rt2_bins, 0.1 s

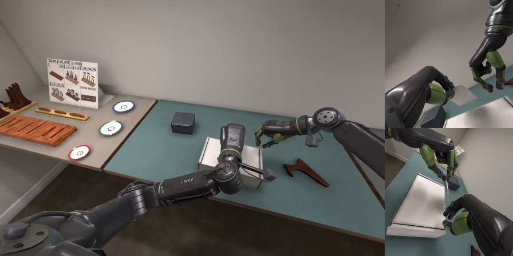R 585 -106 144, 4 16 -99, 30 94 17, 7, tips 15 36 124, 24 59 126, 6 58 126, -10 40 66, -22 39 59. L 545 -1 199, 77 0 -64, -64 -8 -76, 0, tips 15 -40 124, 24 -50 125, 6 -52 125, -10 -42 56, -22 -42 51. Base. Camera 104 26 591, 71 24 -66, 32 -95 0

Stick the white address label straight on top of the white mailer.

0 128 128 128 128 128 128 235 128 128 128 128 128 128 128 128 128 128 128 128 128 128 128 127 128 121 130 128 129 255 128 128 128 128 128 128 128 128 128 128 128 128 128 128 128 128 128 128
